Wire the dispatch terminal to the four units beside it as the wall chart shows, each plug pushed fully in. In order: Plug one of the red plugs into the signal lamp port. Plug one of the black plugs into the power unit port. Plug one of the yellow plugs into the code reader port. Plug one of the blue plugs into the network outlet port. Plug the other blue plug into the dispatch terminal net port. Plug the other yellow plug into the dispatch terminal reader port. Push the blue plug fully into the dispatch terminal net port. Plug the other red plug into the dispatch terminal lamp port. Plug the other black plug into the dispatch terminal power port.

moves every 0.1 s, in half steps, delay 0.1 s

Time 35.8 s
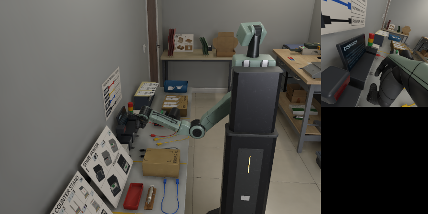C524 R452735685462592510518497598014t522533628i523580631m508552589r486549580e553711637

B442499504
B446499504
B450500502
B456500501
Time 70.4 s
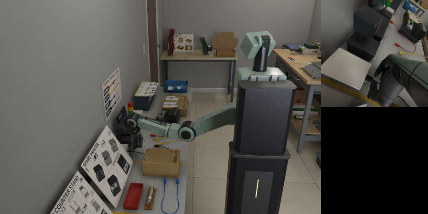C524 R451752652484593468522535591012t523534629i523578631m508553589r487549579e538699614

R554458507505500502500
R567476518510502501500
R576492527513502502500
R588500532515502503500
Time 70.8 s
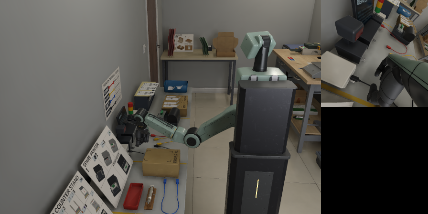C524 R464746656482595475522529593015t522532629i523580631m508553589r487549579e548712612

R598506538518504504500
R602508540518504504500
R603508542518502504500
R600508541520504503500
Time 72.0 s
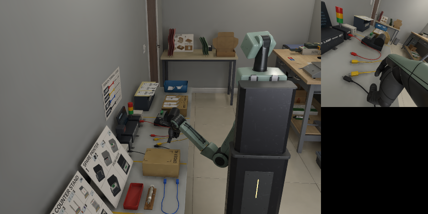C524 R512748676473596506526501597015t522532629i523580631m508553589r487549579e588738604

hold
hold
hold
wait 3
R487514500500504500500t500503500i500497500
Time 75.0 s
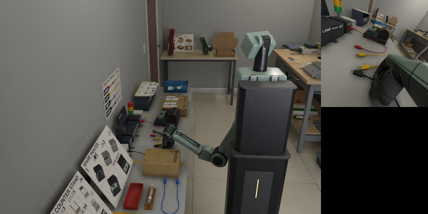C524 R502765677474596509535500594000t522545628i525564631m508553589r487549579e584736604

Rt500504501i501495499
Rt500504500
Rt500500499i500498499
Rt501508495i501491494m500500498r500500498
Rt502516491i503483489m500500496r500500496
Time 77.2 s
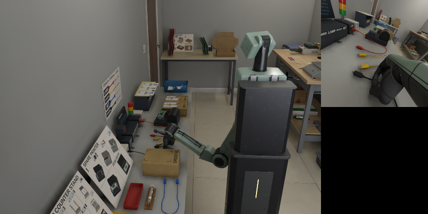C524 R504762672473596507524500597000t522547628i525562631m508554575r486552567e590739601

R523502455500470500500t502513493i503487491
R524506457500478500500t502515491i503485489m500500501r500500501
R524508457498486501500t502514492i503486490
R521510463498492501500t502513493i503487491
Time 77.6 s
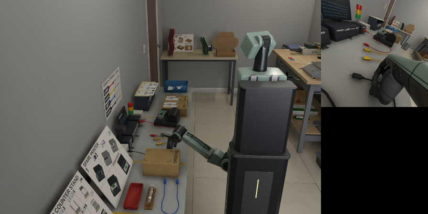C524 R509763663473596502506499600000t522546629i525562631m508555574r486552566e598741596

R518510474t501511494i502489493
R509506488
hold
R500500500
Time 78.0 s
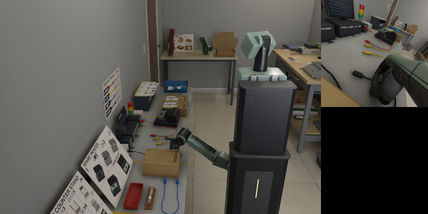C524 R512765657472596501502500600000t522546629i525562631m508555575r486552567e604743593

hold
Rt501510494i502489493
Rt501506496i501495495m500499504r500498503
Rt500499498i499504498m500499507r500498506
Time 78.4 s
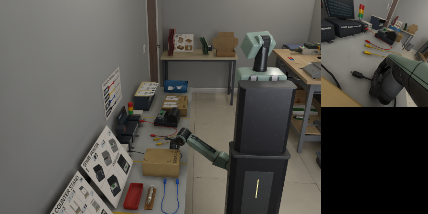C524 R512765657472596500502500600000t522546629i525562631m508555575r486552567e604743593

Rt500494499i499511499m500498511r500496509
Rt500492501i498511500m500499506r500499507
Rt500493501i499509501m500500503r500499507
Rt500497501i499503501m500500503
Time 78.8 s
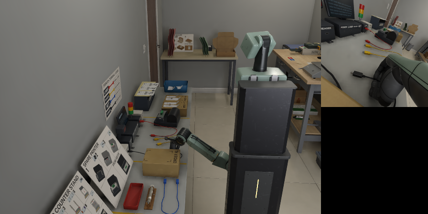C524 R512765657472596500502500600001t522542628i524571630m508552585r487548575e604743593

hold
Ri500499500m500500503
Rm500500502
Rm500500502
hold
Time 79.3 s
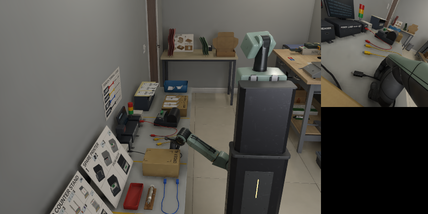C524 R512765657472596500502500600005t522539629i524574631m508552589r486549580e604743593

hold
R506482499t500497500i499503500
R512464500t500494500i499506500
R515450508500498500500
R515446519501494502500
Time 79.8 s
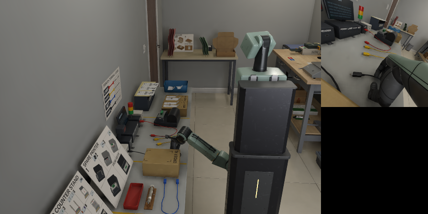C524 R514759658472596500502500600011t522535629i523578631m508552590r486549580e603743594

R500450546500486504500
R485460572498480505500
R471476589498476505500
R465490594499474507500
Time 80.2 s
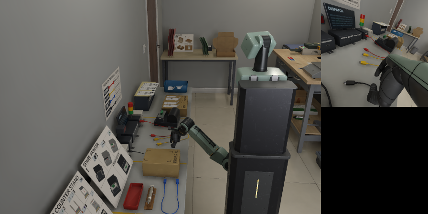C524 R513749669469595496490501599014t522533629i523580631m508552590r486549580e597741602

R466496587500476509500
R470496575502480508500
R479496557501484506500
R485498540500488504500
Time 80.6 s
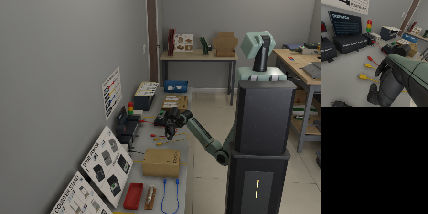C524 R506748687466594490473500596014t522533629i523580631m508552590r486549580e591737613

R493500520
hold
R499500498
hold
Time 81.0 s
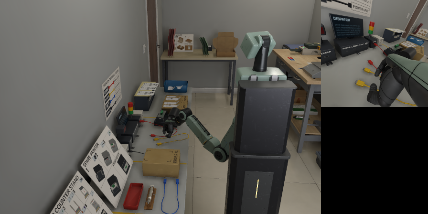C524 R504748691465593489469500595014t522533629i523580631m508552590r486549580e591736615

hold
hold
hold
hold
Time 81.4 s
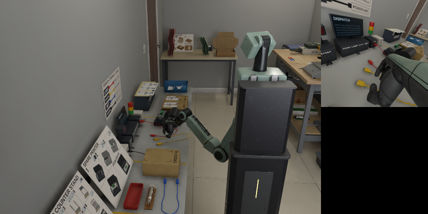C524 R504748691465593489469500595014t522533629i523580631m508552590r486549580e591736615

hold
hold
hold
hold
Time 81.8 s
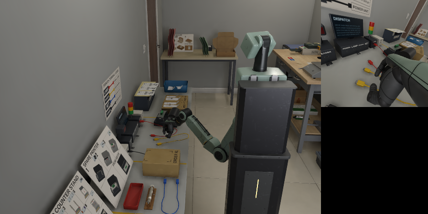C524 R504748691465593489469500595014t522533629i523580631m508552590r486549580e591736614

hold
hold
hold
hold
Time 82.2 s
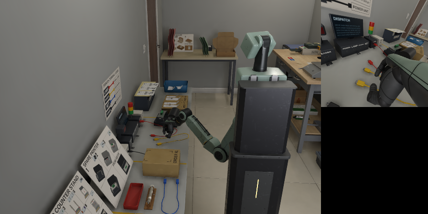C524 R504748691465593489469500595014t522533629i523580631m508552590r486549580e591736614

hold
hold
hold
hold
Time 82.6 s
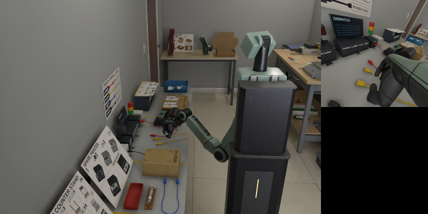C524 R504748691465593489469500595014t522533629i523580631m508552590r486549580e591736614

hold
hold
hold
R486516496
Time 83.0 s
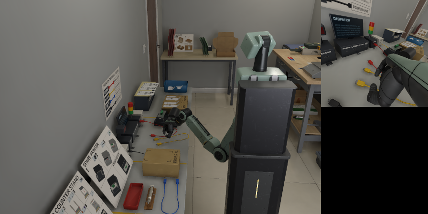C524 R504748691465593489469500595014t522533629i523580631m508552590r486549580e591736614

R471536493
R464548492
R464550492500502500500
R471542493
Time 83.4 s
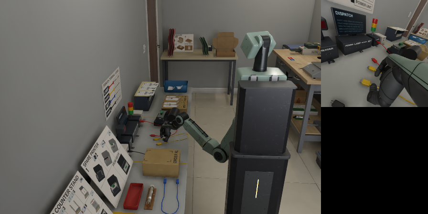C524 R497758689466593489469500595014t522533629i523580631m508552590r486549580e589736613

R482532496
R489528497
R491526496
hold
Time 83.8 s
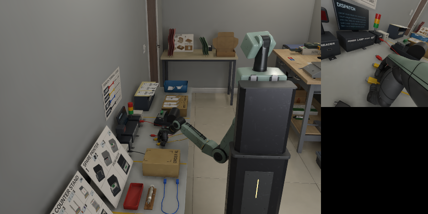C524 R494765688465593489470500595014t522533629i523580631m508552590r486549580e589736612

R500504500
hold
hold
hold
hold
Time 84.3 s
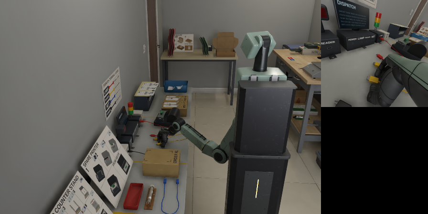C524 R494765688465593489470500595014t522533629i523580631m508552590r486549580e589736612

hold
Rt500504500i500496500
Rt500505500i501494500
hold
Ri501494500
Rt500501500i500494500
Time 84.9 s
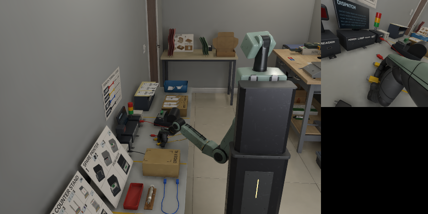C524 R494765688465593489470500595007t522537629i524574631m508552590r486549580e589736612

Rt500501500i500494500
Rt501501498i501496497
Rt501510494i502490493m500500497r500500497
Rt502518490i503484489m500499496r500500496
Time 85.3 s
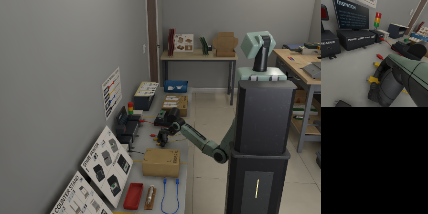C524 R494765688465593489470500595005t522537629i524570631m508552590r486549580e589736612

Rt502520490i504482489
Rt502521491i504480489m500500496r500500497
Rt502521490m500500496r500500497
Ri504480488m500500496r500500497
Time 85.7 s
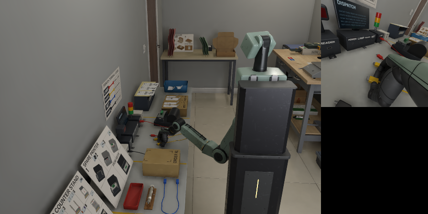C524 R494765688465593489470500595003t522539628i524570631m508552585r487549575e589736612

Rm500500496r500501497
Rm500500496r500501497
R497488499
R496470497500502500500m500500497r500501497
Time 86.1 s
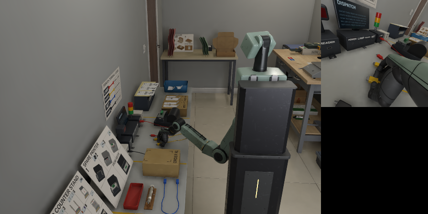C524 R494765688465593489470500595003t522539628i525570631m508552579r486550571e589736612

R485454492500510500500
R468446483500520500500m500501498r500501498
R448446471500530500500m500502498r500501498
R433452466499540498500
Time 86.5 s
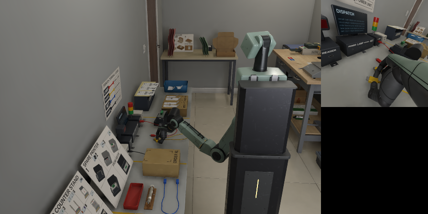C524 R489755686464593493480500598003t522539628i525570631m508553577r486551569e582734612

R428460464499542498500
R431466465499540498500
R443472470500534500500
R458476477502526499500
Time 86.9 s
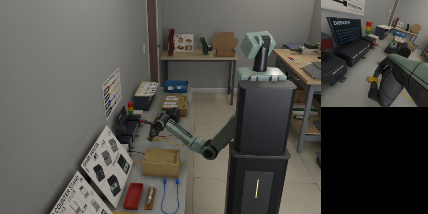C524 R473746679464593503511501599004t522539628i525570631m508554576r486551567e565726611

R476484486501516497500
R490494494
hold
hold
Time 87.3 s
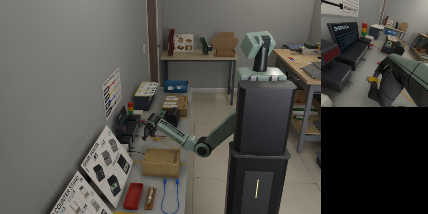C524 R469744676465593508521500598004t522539628i525570631m508554576r486551567e561723610

hold
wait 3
R500498500
hold
Rt503520490i504479486
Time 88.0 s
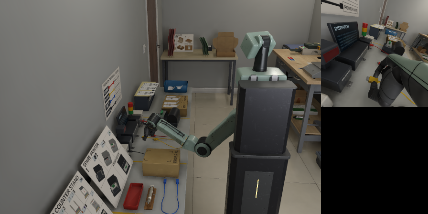C524 R469744676465593507521500598004t522539628i525570631m508554576r486551567e561723610

hold
hold
hold
hold
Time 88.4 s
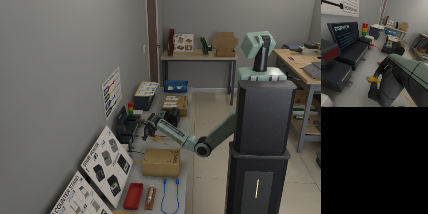C524 R469744676465593507521500598004t522539628i524570631m508554576r486551567e561723610

R483514502
R464528506503502501500
R453538505504504500500
R448540505
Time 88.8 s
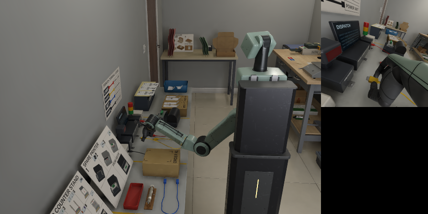C524 R465747677465593508521500598004t522539628i524570631m508554576r486551567e559721611

R451536506504502500500
R458530507504502500500
R466520505
R476512502
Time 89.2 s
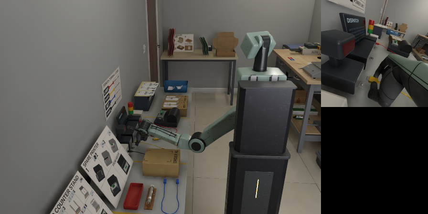C524 R454756679466594511523497597004t523539628i524570631m508554576r486551567e550713612

R487504500
hold
hold
hold
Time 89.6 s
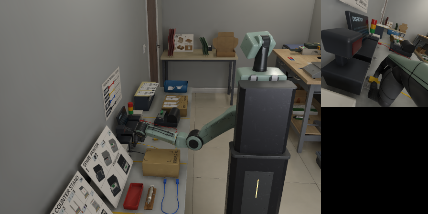C524 R451756679466593512523496597004t523539628i524570631m508554576r486551567e548712612

hold
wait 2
R501500502499498498500
R499502503500494496500
hold
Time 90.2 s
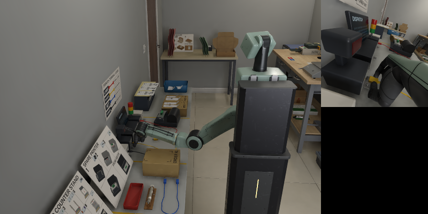C524 R451757679467594511522496598004t523539628i524570631m508554576r486551567e548712612

R498500501
R496498500
R494498501
R494498501
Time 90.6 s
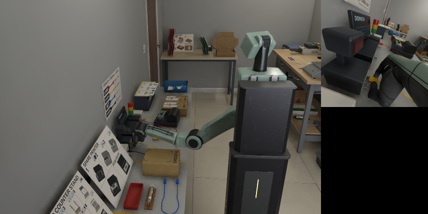C524 R451757679468594511520496598004t523539628i524570631m508554576r486551567e547711613

R494498501
R493500499
R491500500
hold
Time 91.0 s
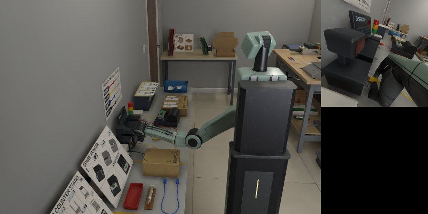C524 R450757680468594511521496598004t522539628i524570631m508554576r486551567e546710613

hold
hold
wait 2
R489498501
R485496501
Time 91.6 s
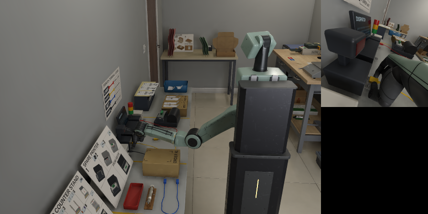C524 R449757680468594511521496598004t522539628i524570631m508554576r486551567e546709613

R484500500
R486502499
R487500500
R487496500
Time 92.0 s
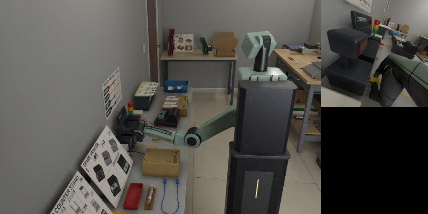C524 R448757680468594511521496598004t519539628i524570631m508554576r486551567e545708613

R487496500
R484500500
R484500500
R487498500
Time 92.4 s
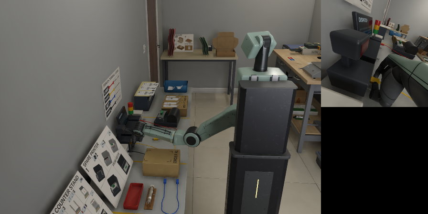C524 R447757680468594511521496598004t519539628i524570631m508554576r486551567e544707613

R485498501
R482498501
hold
R487500500
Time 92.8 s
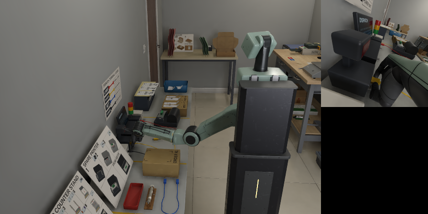C524 R447757680468594511521496598004t518539628i524570631m508554576r486551567e543706614

R496500500
R500500500
R504502500
R506502499
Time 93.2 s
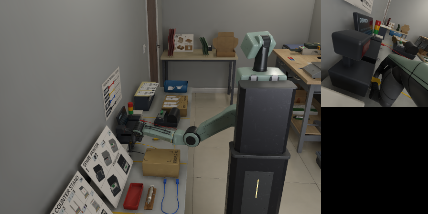C524 R447757680467594511520496598004t520539628i524570631m508554576r486551567e544707613

hold
R503500501
R503500501t503521489i504480487
hold
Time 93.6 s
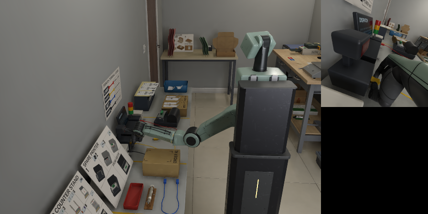C524 R447757680467594511520496598004t521539628i524570631m508554576r486551567e545708613

hold
hold
hold
Rt502511495i501489494
Rt501500500i500499500
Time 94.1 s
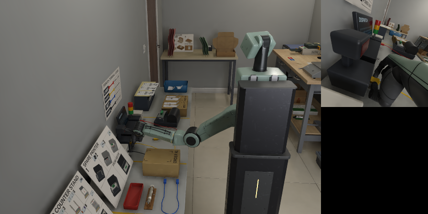C524 R447757680468594511521496598004t521539628i526570631m508554576r486551567e545707613

Rt500499500i500501500
Rt500499500
Rt500499500i500501500
Ri500501500
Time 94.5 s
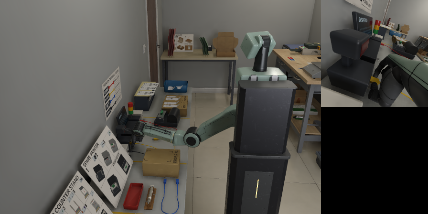C524 R448757680468594511521496598007t521537629i526572632m508554576r486551567e545708613

R504500500t500499500
R513500500i500501499
R515500499t500499499
hold
hold
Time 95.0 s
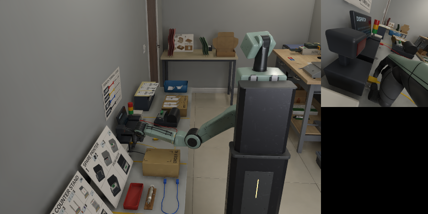C524 R450757680468594511521496598008t521536628i526573631m508554576r486551567e547710613

Rt500501500i499502500m500499505r500498504
Rt501503501i499501500m500499507r500497507
Ri499501500m500500507r500498509
Ri499500500m500500507r500499507
